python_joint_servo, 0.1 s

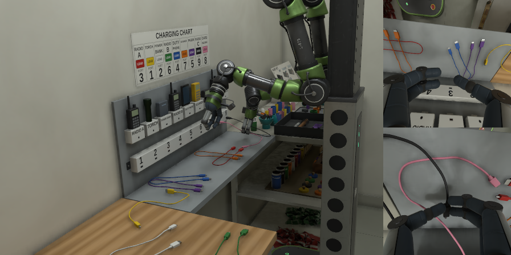R joints -25 -17 101 -41 -86 -64, 377 -169 43, 22 5 -97, -14 99 2, 4, tips 0 -11 127, 12 10 129, -12 10 131. L joints 7 -26 134 -38 -90 -98, 339 318 207, 23 0 -97, 0 100 0, 21, tips 0 20 130, 12 -18 131, -12 -19 130. Torso joints 816. Base. Camera -357 1669 646, 48 -83 -27, -87 -48 -6
right.servo_j([-0.437, -0.300, 1.756, -0.712, -1.501, -1.120])
right.gripper.move(0.004)
right.move_thumb(0.000, -0.011, 0.127)
right.move_index(0.012, 0.010, 0.129)
right.move_middle(-0.012, 0.010, 0.131)
left.servo_j([0.125, -0.445, 2.335, -0.664, -1.567, -1.719])
left.gripper.move(0.021)
left.move_thumb(0.000, 0.020, 0.130)
left.move_index(0.012, -0.018, 0.131)
left.move_middle(-0.012, -0.019, 0.130)
torso.move(0.816)
base.move(0.000, 0.000, 0.000)

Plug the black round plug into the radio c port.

right.servo_j([-0.443, -0.344, 2.008, -0.661, -1.648, -1.245])
right.gripper.move(0.000)
right.move_thumb(0.000, 0.004, 0.118)
right.move_index(0.012, -0.001, 0.123)
right.move_middle(-0.012, -0.005, 0.122)
left.servo_j([0.125, -0.444, 2.333, -0.664, -1.566, -1.719])
left.move_thumb(0.000, 0.020, 0.129)
left.move_middle(-0.012, -0.019, 0.131)
